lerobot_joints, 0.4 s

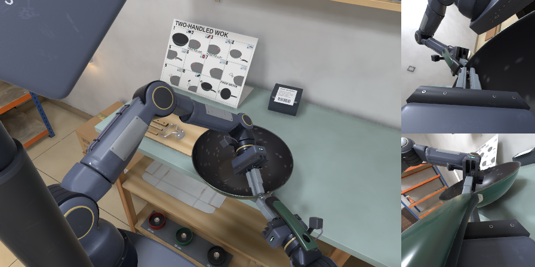R joints 70 65 42 124 68 36 20, 419 -121 67, 52 85 -3, 80 -50 -32, 7. L joints -4 75 18 60 26 89 -4, 438 -97 84, -71 -64 -29, -15 54 -83, 8. Torso joints 526. Base. Camera -63 -209 746, 63 39 -67, 52 -85 0
{"right_j1.pos": 69.6, "right_j2.pos": 65.0, "right_j3.pos": 41.6, "right_j4.pos": 124.2, "right_j5.pos": 67.6, "right_j6.pos": 35.6, "right_j7.pos": 20.0, "right_grip.pos": 6, "left_j1.pos": -3.9, "left_j2.pos": 75.4, "left_j3.pos": 17.6, "left_j4.pos": 60.3, "left_j5.pos": 25.6, "left_j6.pos": 89.5, "left_j7.pos": -3.7, "left_grip.pos": 7, "t1.pos": 526.3, "forward.pos": 0.0, "left.pos": 0.0, "turn_left.pos": 0.0}

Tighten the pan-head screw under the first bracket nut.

{"right_j1.pos": 64.6, "right_j2.pos": 63.5, "right_j3.pos": 37.2, "right_j4.pos": 120.5, "right_j5.pos": 63.3, "right_j6.pos": 43.2, "right_j7.pos": 36.8, "right_grip.pos": 0, "left_j1.pos": -4.3, "left_j2.pos": 75.6, "left_j3.pos": 17.7, "left_j4.pos": 60.8, "left_j5.pos": 25.4, "left_j6.pos": 89.1, "left_j7.pos": -4.0, "left_grip.pos": 0, "t1.pos": 526.3, "forward.pos": 0.0, "left.pos": 0.0, "turn_left.pos": 0.0}
